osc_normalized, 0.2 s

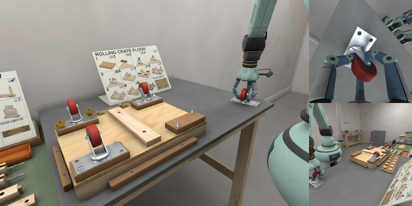R 320 -287 31, 0 0 -100, -18 98 0, 26, tips 0 -17 144, 21 9 145, -21 9 145. Base. Camera -70 522 352, 76 -53 -39, -59 -81 -5

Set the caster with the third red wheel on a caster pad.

[0.000, 0.000, 0.000, 0.000, 0.000, 0.000, 0.84, 0.000, 0.000, 0.000, 0.000, 0.008, 0.000, 0.000, 0.000, 0.000, 0.000, 0.000, 0.000]
